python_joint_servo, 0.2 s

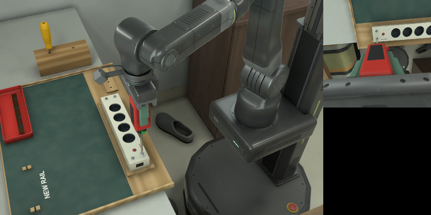R joints -18 23 71 0 86 22, 536 86 221, 0 0 -100, -7 -100 0, 42. Torso joints 302. Camera 789 701 910, -32 -63 -71, -89 45 0
arm.servo_j([-0.314, 0.400, 1.234, -0.001, 1.505, 0.385])
arm.gripper.move(0.042)
torso.move(0.302)

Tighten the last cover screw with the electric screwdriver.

arm.servo_j([-0.313, 0.402, 1.248, -0.001, 1.489, 0.385])
arm.gripper.move(0.032)
